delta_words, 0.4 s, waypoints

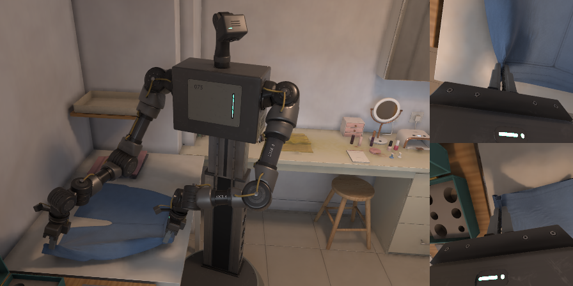R -581 948 970, -30 95 -7, 1 8 100, 4. L -170 989 1059, -37 93 -5, 1 6 100, 6. Base. Camera 1062, 1 46 89, 100 -3 0

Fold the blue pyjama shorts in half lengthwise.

R up 68 away 47 tipaway 0 close 4 L right 1 up 32 away 21 tipaway 0 close 2 B500500500
